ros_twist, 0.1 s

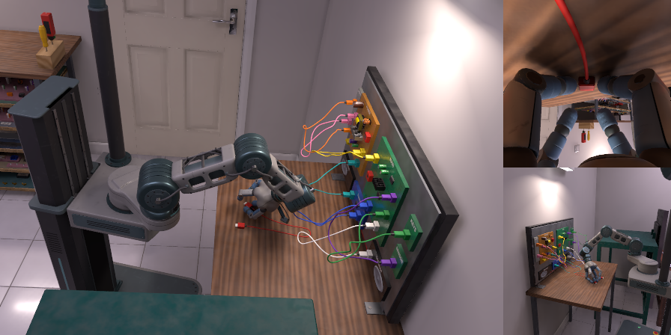R 409 186 31, -62 37 -69, -78 -35 52, 44, tips 0 -31 157, 31 0 157, 0 32 157, -32 0 157. Base. Camera 528 -918 1068, -9 78 -62, 98 18 9

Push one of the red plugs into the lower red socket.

twist: {linear: {x: 0.006, y: 0.003, z: -0.007}, angular: {x: 0.00, y: 0.00, z: 0.00}}
gripper: {position: 0.038}
thumb: {thumb_x: 0.000, thumb_y: 0.025, thumb_z: -0.001}
index: {index_x: -0.030, index_y: 0.000, index_z: -0.001}
middle: {middle_x: 0.000, middle_y: -0.020, middle_z: 0.000}
ring: {ring_x: 0.026, ring_y: 0.000, ring_z: -0.001}
cmd_vel: {linear: {x: 0.000, y: 0.000}, angular: {z: 0.00}}
